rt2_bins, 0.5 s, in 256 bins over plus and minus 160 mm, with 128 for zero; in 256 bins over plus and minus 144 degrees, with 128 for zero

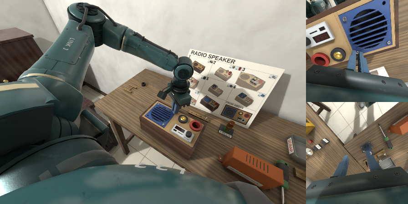R 334 -435 1063, 1 0 -100, 36 93 1, 49. L 434 183 916, 0 0 -100, 53 85 0, 8. Base. Head 37 45. Camera 94 49 1319, 56 43 -71, 61 -80 0

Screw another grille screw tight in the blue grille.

0 128 128 128 128 128 128 142 124 126 128 128 128 75 214 128 128 128 128 128
